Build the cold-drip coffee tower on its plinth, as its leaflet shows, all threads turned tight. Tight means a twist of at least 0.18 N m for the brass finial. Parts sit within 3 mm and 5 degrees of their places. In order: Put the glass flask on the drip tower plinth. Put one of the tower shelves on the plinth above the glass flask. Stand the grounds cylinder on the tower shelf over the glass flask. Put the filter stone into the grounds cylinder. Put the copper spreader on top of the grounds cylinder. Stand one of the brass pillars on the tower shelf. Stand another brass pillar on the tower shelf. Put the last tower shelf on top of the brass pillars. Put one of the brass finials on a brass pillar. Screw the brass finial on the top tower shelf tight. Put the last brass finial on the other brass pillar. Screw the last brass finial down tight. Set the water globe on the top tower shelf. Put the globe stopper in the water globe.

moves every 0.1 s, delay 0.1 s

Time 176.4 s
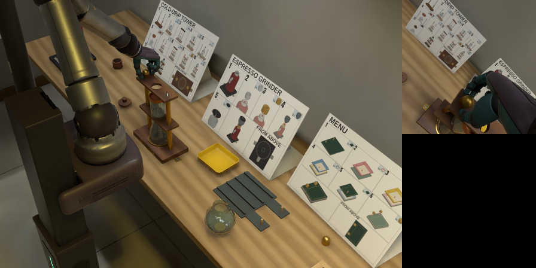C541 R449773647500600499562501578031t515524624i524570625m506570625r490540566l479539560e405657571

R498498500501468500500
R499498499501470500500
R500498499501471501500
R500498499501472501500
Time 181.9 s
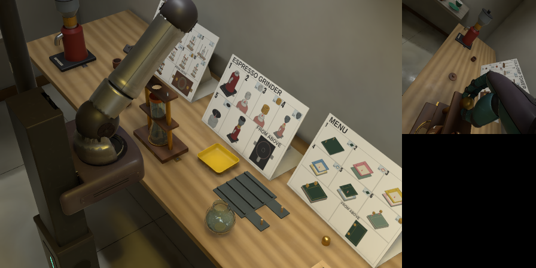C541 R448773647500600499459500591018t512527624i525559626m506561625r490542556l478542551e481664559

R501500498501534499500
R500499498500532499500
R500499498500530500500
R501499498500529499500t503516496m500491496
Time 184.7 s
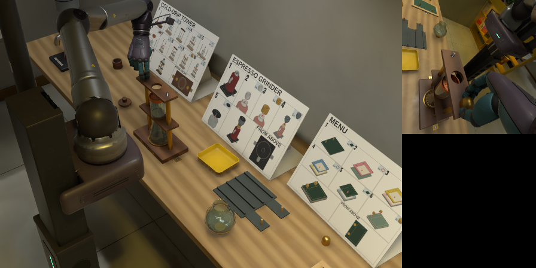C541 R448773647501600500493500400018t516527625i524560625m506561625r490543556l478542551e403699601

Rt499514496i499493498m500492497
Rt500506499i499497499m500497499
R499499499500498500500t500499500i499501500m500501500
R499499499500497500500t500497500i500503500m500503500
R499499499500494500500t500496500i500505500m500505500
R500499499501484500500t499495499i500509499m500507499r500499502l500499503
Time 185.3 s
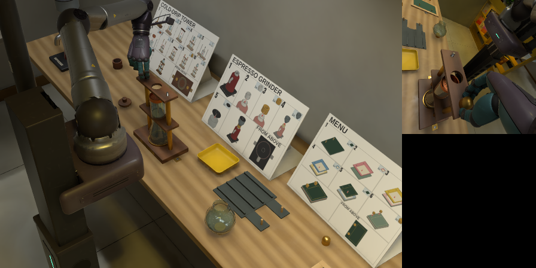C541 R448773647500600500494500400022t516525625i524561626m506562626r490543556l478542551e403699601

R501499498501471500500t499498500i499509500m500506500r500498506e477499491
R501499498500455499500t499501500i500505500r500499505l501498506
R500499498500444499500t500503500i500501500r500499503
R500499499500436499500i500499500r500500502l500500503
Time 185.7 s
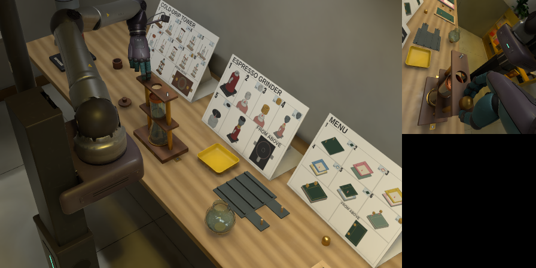C541 R448773647500600501521501402033t515522625i523571625m506569625r490541561l478540554e397698599

R501498499500433499500r500500502l500500502
R501498499499432499500r500500502l500500502e459474461
R501498499499432498500r500500502
R500498499500432498500r500500502
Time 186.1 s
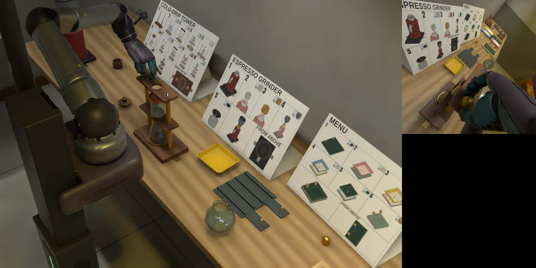C541 R448773647499600501581501442030t515524624i524570625m506570625r490541563l478540558e383691588

R500499499500432498500
R499499499500433499500r500499501
R500500499500433499500r500499501
R500500499501435499500
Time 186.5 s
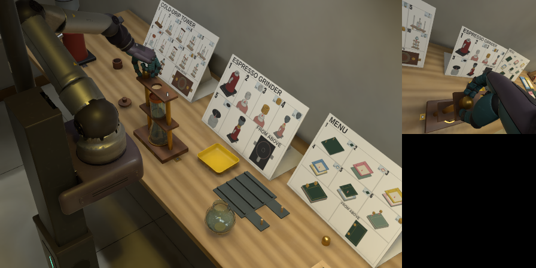C541 R449773647499600500599501515030t515524624i523570625m506570625r490541565l478539559e380677576

R500500499501439499500
R499499499501445500500
R498498499501455500500
R498498499501462500500t499500500
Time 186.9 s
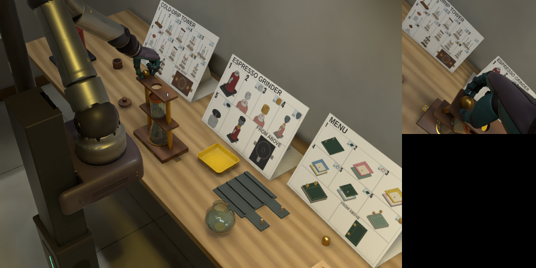C541 R449773647500600499566501575030t516524624i523570625m506570625r490540566l478539559e401659571

R498499499501467500500
R498499499501469500500
R499499499501470500500
R499499499501471501500i501499500
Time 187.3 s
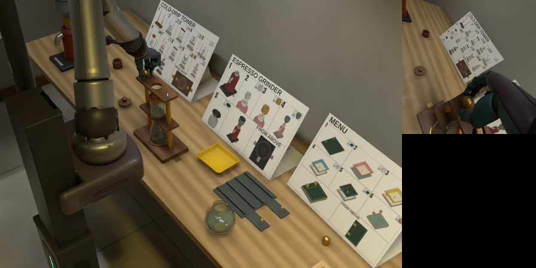C541 R448773647501600499530500595030t515524624i523569625m506570625r490540566l478539559e427651569

R500499499501472501500
R500499499500471501500
R500499498500469500500e590525479
R501498499500466501500i500501500e592535478
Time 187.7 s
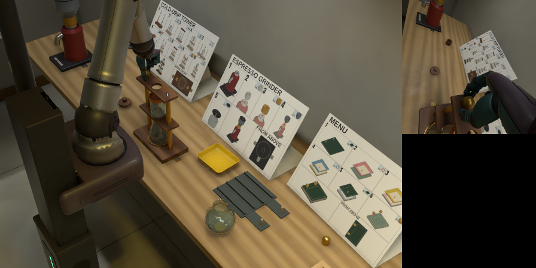C541 R448773647501600500497500600029t515525624i524569625m506569625r490540566l478539559e453652565

R501498499501464501500
R500498499501458501500
R499498499501448501500
R500498499501440501500
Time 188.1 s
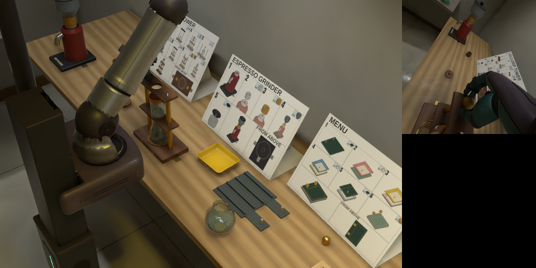C541 R447773647502600499457501591029t515525624i524569625m506569625r490540566l478539559e481665559

R502498499500435501500
R502498498500433501500
R500499497499433501500
R499500497499433501500
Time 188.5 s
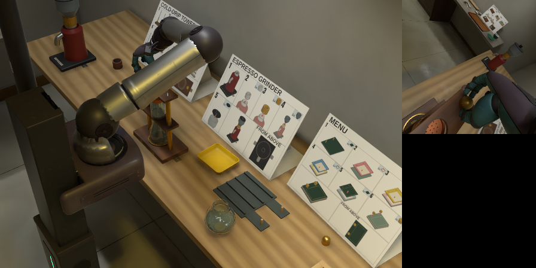C541 R448773647502600501409501541030t515524624i524570625m506570625r490540566l478539559e501692560

R499500497499432500500
R499500497498432500500
R499500497498433500500
R499500497498438499500
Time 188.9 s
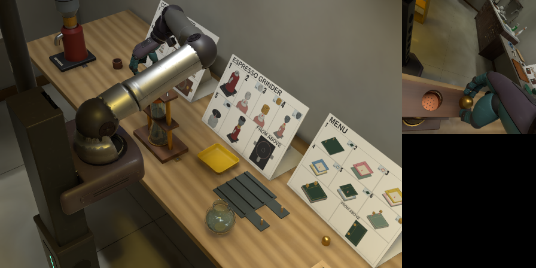C541 R448773647501600502406501466030t515524624i524570625m506570625r490540566l478539559e496705576

R499499497498445499500e464509537
R499499497499458499500
R499499497499475499500
hold
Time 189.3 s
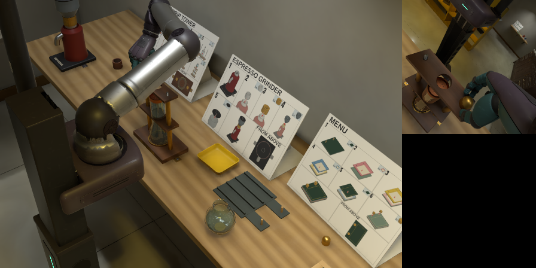C541 R448773647499600501446501416030t515524624i524570625m506570625r490540566l478539559e485708588

hold
hold
hold
Rt500505500i499495500m500495500
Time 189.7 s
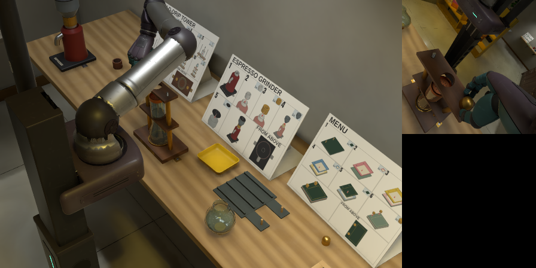C541 R448773647500600501454501411030t515524624i524570625m506570625r490540566l478539559e483708590

hold
Rt500505500i500495500m500495500
Rt500499500i500495500m500495500
Ri500495500m500495500
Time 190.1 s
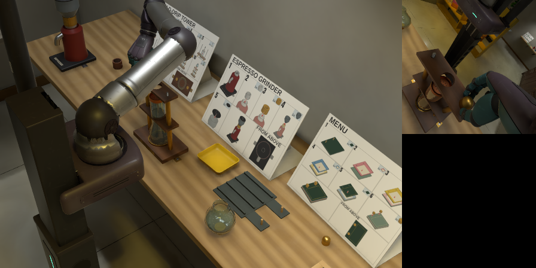C541 R448773647500600501454501411023t515526625i523565625m506565625r490540566l478539559e483708590

Ri500495500m500495500
Ri500499500m500494500
Rt501506499i500498499m500499499
Rt501513497i499495498m500497497r500500498l501500499
Rt502517496i499493498m500495497r500500497l501500497
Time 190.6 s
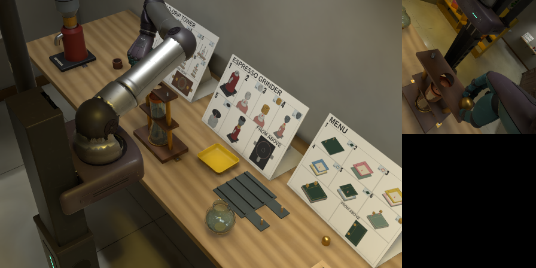C541 R448773646500600501454501411020t515525625i524561626m506560626r490540566l478539559e483708590

R500499499500509500500t501512497i499494498
R499499499500525500500i499493498r500500497
R499499499500542500500t501512497r500500497l500500498
R499499499501555500500t502512497l500500498
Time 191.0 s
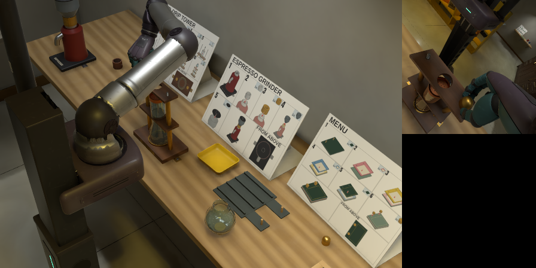C541 R448773647501600500441501419018t514527624i524561625m507560625r490540562l479540556e484708588

R500499499501561501500t503514497i498493498m499493497r500500497l500501498e538493457
R500499499501565501500t503515496i498492498l500501498
R500499499501566501500t503516496i498492497m499492497r500501497l500501498
R500499499501566501500l500501498
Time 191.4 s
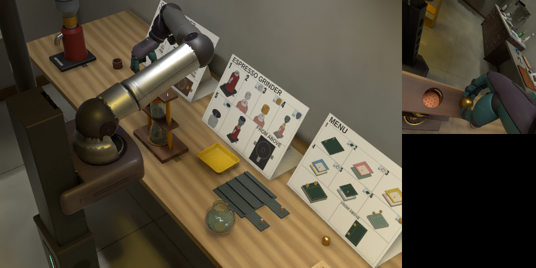C541 R448773647501600500403501475018t514527624i524561626m506560625r490540559l479541553e496705576

R500499499501566501500l500501498
R500499499501566501500m500493497r499501499
R500499499501566501500
R499500498501566501500
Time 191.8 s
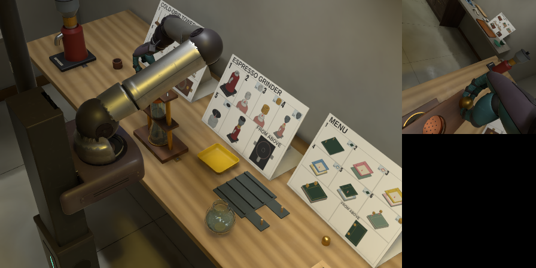C541 R448773647501600500413501548018t514527624i524561625m506560625r490541557l478542551e501692561

R500500498502561501500t504516496r500501499
R500500498502552501500
R500500498501543500500
R500500497501538500500
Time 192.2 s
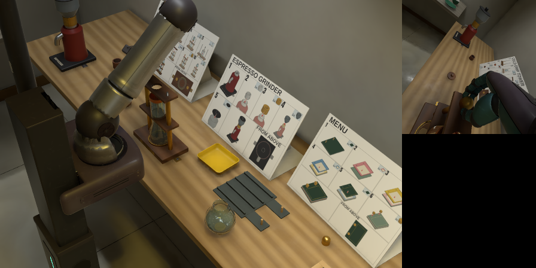C541 R448773648500600500462500592018t513527624i524560625m506560625r490542556l478542551e484667558

R500500497501534500500
R500499497501532499500
R500499498500530499500
R500499498500529499500
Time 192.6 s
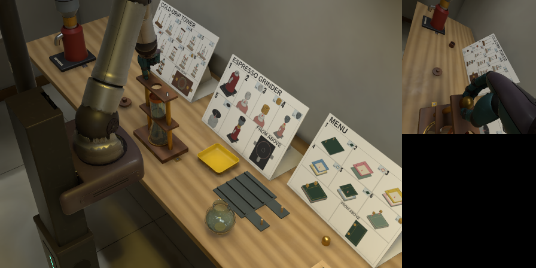C541 R448773648500600500500500600018t513528624i524561625m506560625r490542556l478542551e456653564

R500499498500529499500
R500499498501530499500
R499499498501530499500
R499499498500530499500
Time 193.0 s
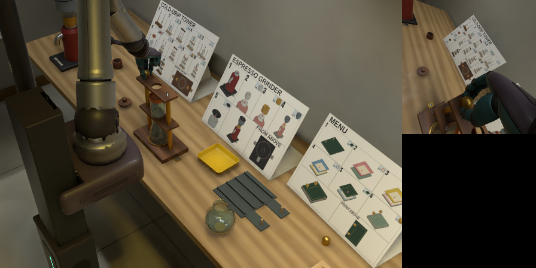C541 R448773648500600500533500594018t514528624i524561625m506560625r490542556l478542551e429651569

R499500498500536499500e417525508
R500499498500545499500
R500499498500552499500
R499498498501552498500
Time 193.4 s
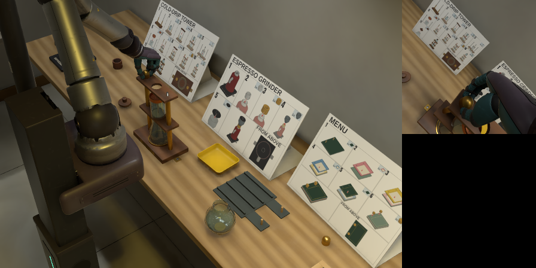C541 R449773647499600500569501572018t515528624i524561625m506560625r490542556l478542551e404657571

R499498498501541498500
R499498499500525499500
R499499499
hold
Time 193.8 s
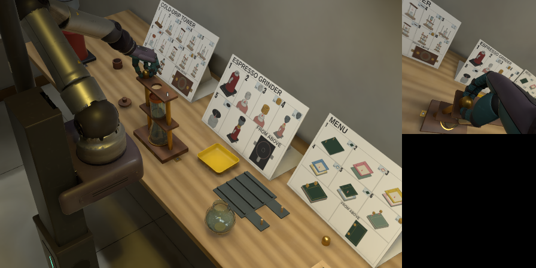C541 R449773647500600501593500536018t515528624i524561625m506560625r490542556l478542551e384670573

hold
hold
R499499499500517500500t504518495i498489497m499491496r500501500
R500499499501533500500t505524492i498486495m499488494
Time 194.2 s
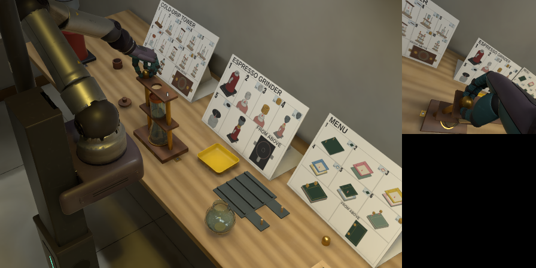C541 R449773647500600500594500534018t515528624i524561625m506560625r490542556l478542551e384671573

R500499499500548500500
R499499499500554500500t505526491i497485494m500487494
R500499499500556500500i497485495
R500499499500557500500
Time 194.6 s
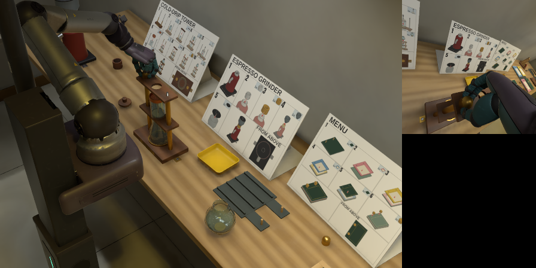C541 R448773647500600501600500491017t514528624i525561625m506560625r490543556l478542551e379681579

R500499500500557500500e523534535
R500499500500557501500
R500499499500557501500
R500499499500557501500t510526491
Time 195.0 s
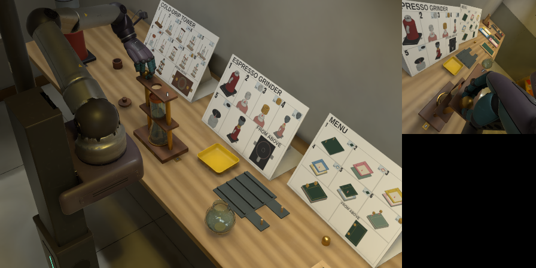C541 R448773647501600501568500427016t511529624i525559625m507561625r490543556l478542551e385692590

R500499499500554501500
R499499499500548501500t514526491m498484493
R500499499500533501500
R500499499501518501500
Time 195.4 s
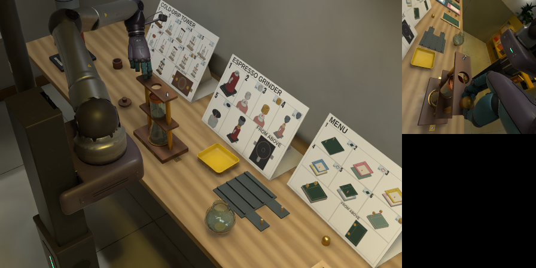C541 R448773647501600500516500401016t509529624i525559625m507562626r490543556l478542551e398698599

Rt516526491
hold
Rt517526491
Ri495485494m499486493
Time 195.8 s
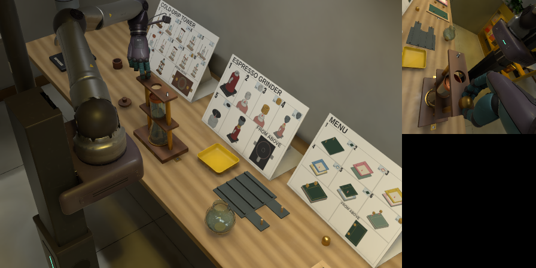C541 R448773647500600500507500400016t510529624i526560626m506560625r490543556l478542551e401698600

R502499499500500500500t509513497i497492498m499493497
R502499499500498500500t499500500i500499500m500499500e498503500
R502499499500489500500t500498500i501501500m500502500e491502497
R502499499501476500500t500496500i501503499m501505500
R502499499501460500500t502490500i501512499m501512499r500499502l500499501
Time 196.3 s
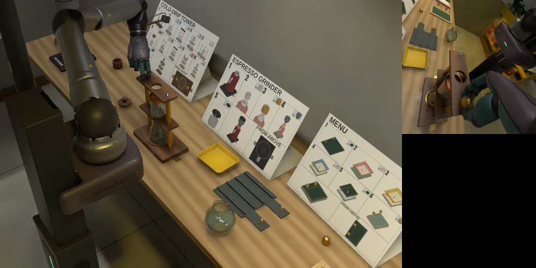C541 R448773647500600500513500401020t509527624i526562626m506562626r490543556l478542551e400699600

R501499498500447500500t505488500i500515499m500514499r500498504l500498504
R500498498500438499500t504494500i498510500r500499503l500499503e454482469
R499498498500434499500t503500500i498503500m500503500r500497504l501499505
R500498499500433499500r500499505l501499504
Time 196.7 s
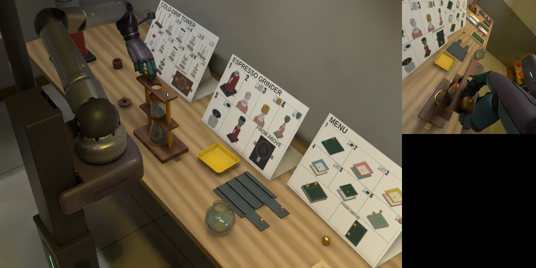C541 R449773647499600501566501425043t513517624i525575625m506576625r490541560l478540554e389694593

R500498499500433498500t501502500l501499504
R500499499500438498500r500501503
R499499498500445498500r500500502l500500502
R499499498500459499500l500500501
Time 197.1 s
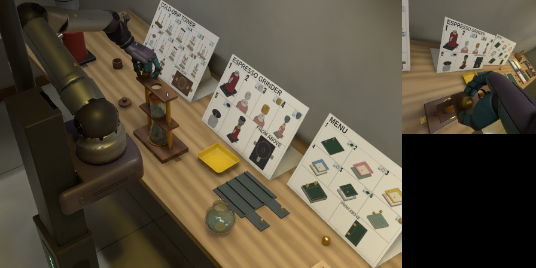C541 R449773647499600501599501489040t514519624i524574625m507574625r490540565l479539559e379683580

R499500498500475499500r500500501
hold
R500500499
hold
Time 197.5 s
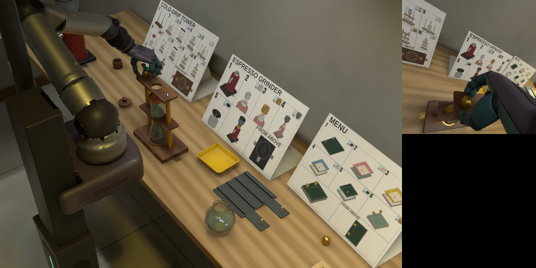C541 R448773647500600500598500518040t514519624i524574625m507574625r490540566l479539560e380676575

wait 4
R501499499
hold
hold
R500487499t501491500i499509500m500509500
R501474498
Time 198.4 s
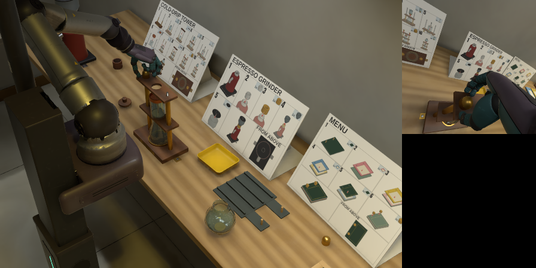C541 R449773647500600501598499518040t514519624i524574625m507574625r490540566l479539560e380676575

R503461496
R508456492t500497500i500502500
R518461482500501500500
R530470472500502500500
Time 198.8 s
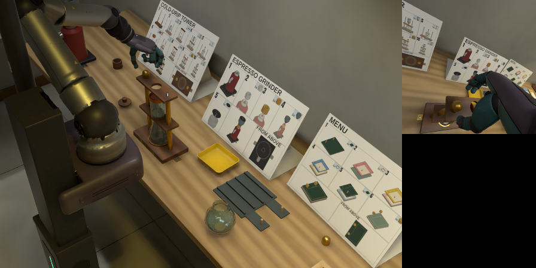C541 R450761646500600501598499518057t515511624i523583625m507583625r490540566l479539560e382670571

R541485461500503500500
R548498455500503500500
R551509452500503500500
R551515452500503500500
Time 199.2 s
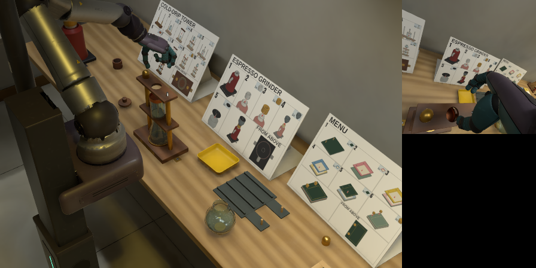C541 R461756636500600501599500516057t515511624i524583625m507583625r490540566l479539560e387663566

R551520452500503500500
R550523453500504500500
R549525453
R549526454500503500500
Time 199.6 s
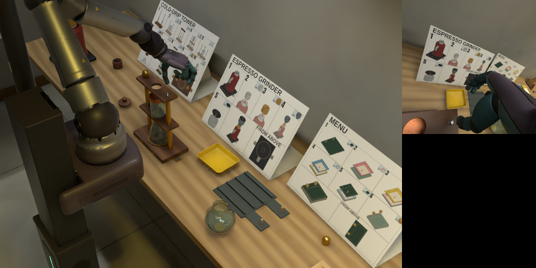C541 R481763619500600501599500512057t515511624i524583625m507583625r490540566l479539560e395659568

R549526454500503500500
R549526454500504499500
R549527453500504499500
R549527453
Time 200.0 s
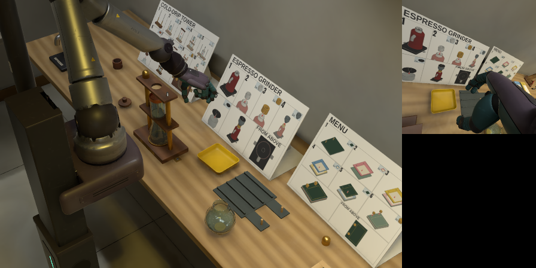C541 R497772605500600500600500508057t515511624i524583625m507583625r490540566l479539560e409659575

R549527453500503500500
R549526453500503500500
R548526453500504500500
R548526453
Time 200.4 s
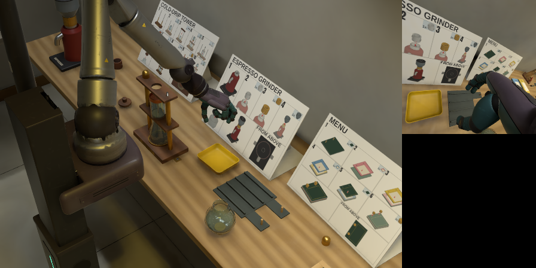C541 R514781590500600500600500505057t515511624i524583625m507583625r490540566l479539560e430660581

R548527453500503500500
R549527453501503500500
R549527454501503500500
R549526454501503499500
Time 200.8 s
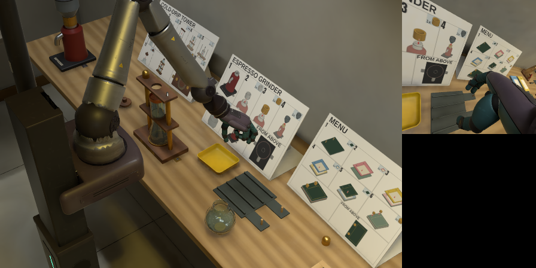C541 R531791575500600500600500501057t515511624i524583625m507583625r490540566l479539560e454663579

R548526453500504499500
R548526453
R548527453500503500500
R549527453500503500500
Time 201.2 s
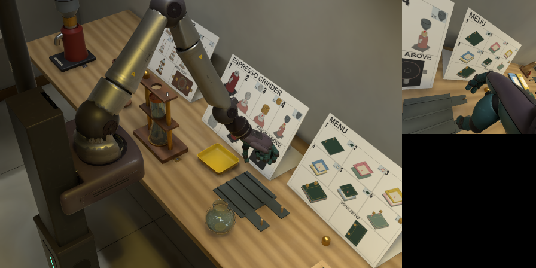C541 R547800560500600500600500498057t515511624i524583625m507583625r490540566l479539560e476670572

R549527453500504500500
R548527454
R548527454500503499500
R548526454501503499500
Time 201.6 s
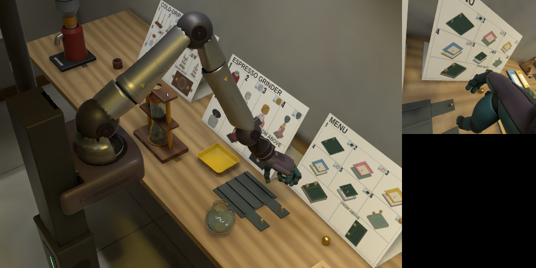C541 R564809546499600500600501494057t515511624i524583625m507583625r490540566l479539560e494679560

R548526454501504499500
R548526454
R548526455500503499500
R547526455500503500500
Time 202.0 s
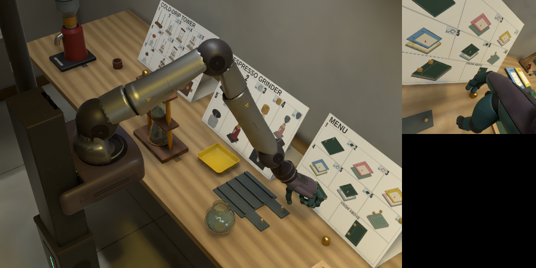C541 R581818531500600500600500490057t515511624i524583625m507583625r490540566l479539560e507690544

R544526458500503500500
R539525462500503499500
R530523471
R520520481500502499500
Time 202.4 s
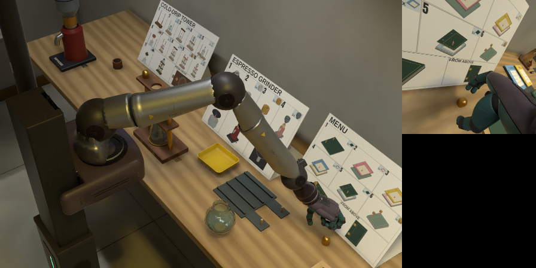C541 R596827518499600500599501487057t515511624i524583625m507583625r490540566l479539560e514703525

R510513490
hold
hold
hold
